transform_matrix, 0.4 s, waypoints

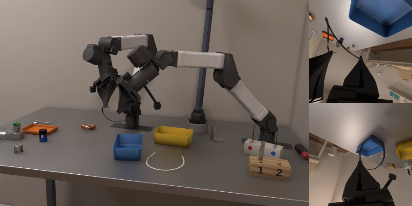R 297 -326 160, 48 40 -78, -83 51 -25, 0. L 358 -237 158, 33 -68 -65, 86 51 -10, 0. Camera 1321 158 434, -94 -26 -23, -28 96 3
right matrix: -0.298 -0.826 0.478 0.297 -0.763 0.507 0.401 -0.326 -0.574 -0.246 -0.781 0.160; gripper: 0.000
left matrix: -0.397 0.857 0.329 0.358 0.526 0.506 -0.684 -0.237 -0.752 -0.098 -0.652 0.158; gripper: 0.000

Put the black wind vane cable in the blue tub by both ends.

right matrix: 0.021 -0.927 0.374 0.296 -0.839 0.187 0.511 -0.283 -0.544 -0.324 -0.774 0.182
left matrix: -0.370 0.874 0.315 0.359 0.551 0.479 -0.683 -0.221 -0.748 -0.079 -0.659 0.174
